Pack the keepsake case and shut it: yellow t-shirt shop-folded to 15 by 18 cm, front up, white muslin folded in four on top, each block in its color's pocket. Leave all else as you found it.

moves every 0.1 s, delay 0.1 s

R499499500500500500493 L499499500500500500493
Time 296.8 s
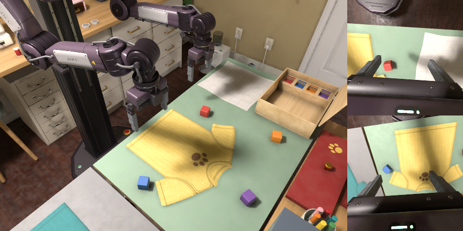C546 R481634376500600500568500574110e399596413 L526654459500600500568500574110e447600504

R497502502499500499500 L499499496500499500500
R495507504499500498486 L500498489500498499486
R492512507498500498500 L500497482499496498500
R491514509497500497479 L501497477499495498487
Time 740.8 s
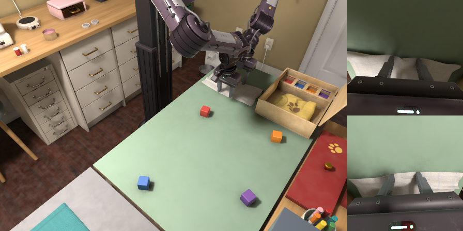C546 R558686464508599509423500564044e509583407 L577686487492599491576500435050e615573545

R498502499500500500503
L499501501500499500503
R498502499500501500494 L499501501500499500495
hold
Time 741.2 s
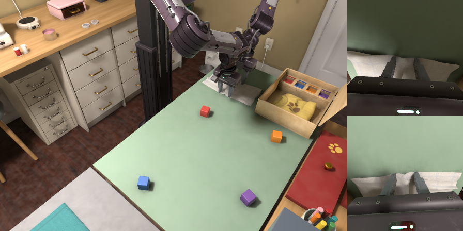C546 R558686464508599509423500564042e509583407 L577686487492599491577500436040e615573545

R498502500500500500490
R498502500500500500490
R498502500500500500490
hold
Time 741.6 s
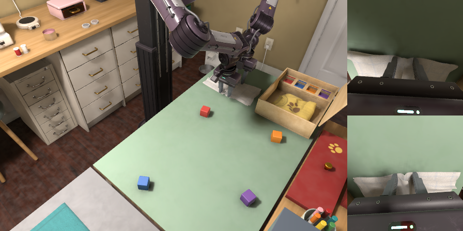C546 R558686464508599509424500564034e509583407 L577686487492599491577500436036e615574546

R499502500500500500503
hold
R499502500500500500495 L499501501500500500492
hold
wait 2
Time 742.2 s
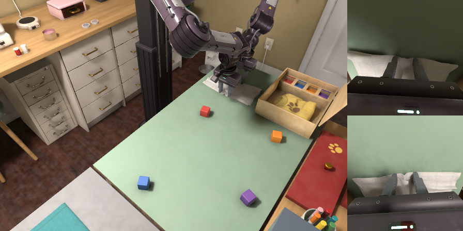C546 R558686464508599509423500564034e509583407 L577686487492599491577500436036e615573546

hold
hold
R498502500500500500492 L499502500500500500494
hold
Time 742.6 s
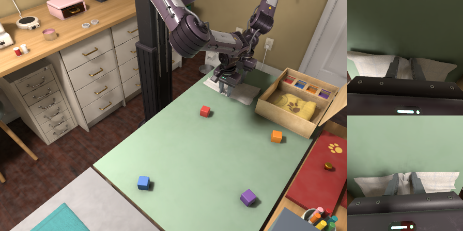C546 R558686464508599509423500564029e509583407 L577686487492599491577500436028e615573546

hold
hold
R499502499500500500494 L499501501500500500492
hold
hold
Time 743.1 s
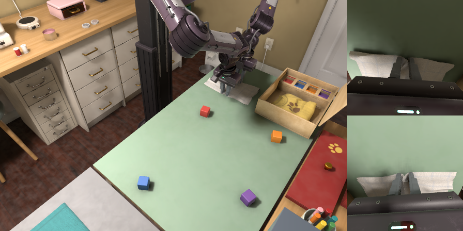C546 R558686464508599510423500564016e509583407 L577686487492599491577500436015e615574546

hold
R498502500499500500493 L500502500500500500494
hold
L499501501
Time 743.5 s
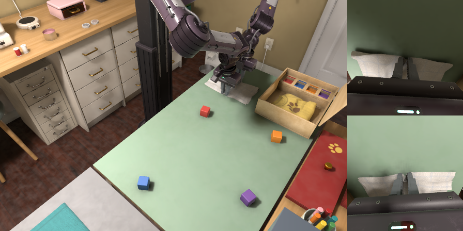C546 R558686464508599509423501564011e509583407 L577686487492599491577500436009e615574546

hold
R498502500500500501494 L499502501500500499497
R498502500500500501494
R499502499
hold
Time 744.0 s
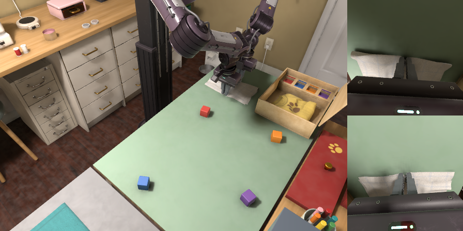C546 R558686465508599509423500564007e509583407 L577686487493599490577500436005e614574546

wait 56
R499501499 L499500501
R499499499 L499499501
R499497500 L499497501
R499495500 L499494501
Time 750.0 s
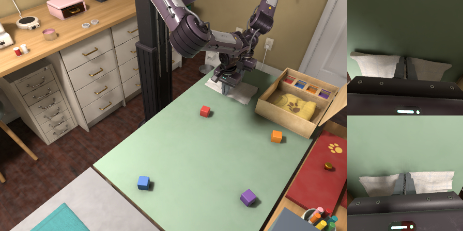C546 R558686464507599509423500564003e509583407 L577686487492599491577500436005e615574546

R499492501 L499493500
R499491501 L500492500500500500500
R499492500 L500492500
R499492500 L499492500
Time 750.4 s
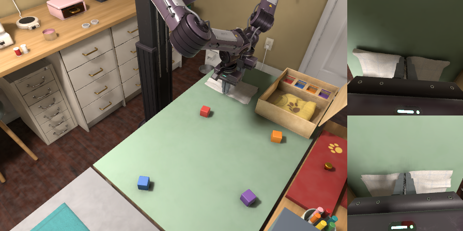C546 R558683464507599509423500564003e509582406 L577683487492599491577500436005e615572546

R500491500 L499491500
R500490500 L500490500
R499489500 L499489500
R500488501500500499500 L499488500
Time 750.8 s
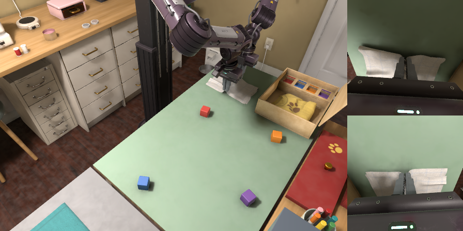C546 R558679464507599509423500564003e509580406 L577679487492599491577500436005e616570547

R500488500 L500487500499500499500e503491501
R500487500499500499500 L500487500
R501486500e504491498 L501486500
R501485500 L501486500500500499500
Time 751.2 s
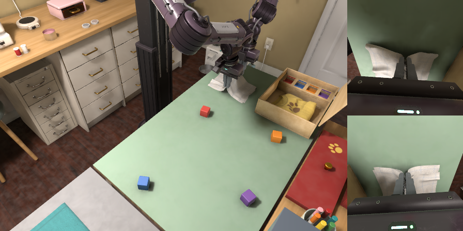C546 R558674464509599508423501564003e509578404 L577674487493599490577499436005e617567548

R501486500499500499500 L501486500
R500486500 L501486500499500499500
R500485500 L501485501
R501485500 L501485500
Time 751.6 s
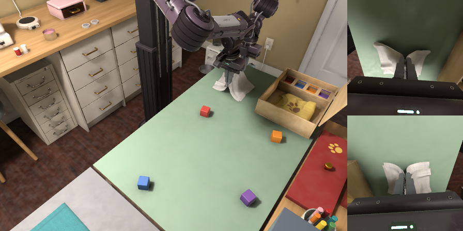C546 R559668464510599507423503564003e510575403 L578668487494599489577497436005e618564550

R502485500499500499500 L501485499500500499500
R503485499 L503484499499500499500
R503483499499500499500 L504483499499500499500
R504482498499501499500 L504482498499500499500
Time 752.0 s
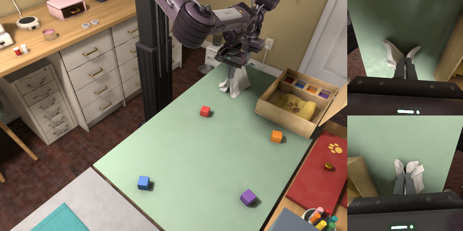C546 R560661464511599507423504564003e511572403 L579661486495599488577496436005e618561552

R505481498499500499500 L504481497499501498500
R505481497499500499500e506482498 L505482498
R505482497499500499500e508476498 L505482497499500499500
R505483497499500499500e506480499 L505483497
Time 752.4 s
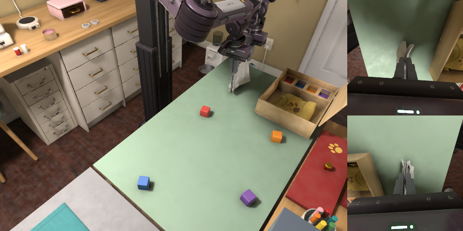C546 R563653463512599505424506564003e512566402 L582653485497599487576494435005e619557553

R504485498499500499500e504487500 L504485498499500499500
R503488498e503487499 L504488498
R502491499500500499500e503487500 L502491498500500499500
R501494499e503488501 L501494499
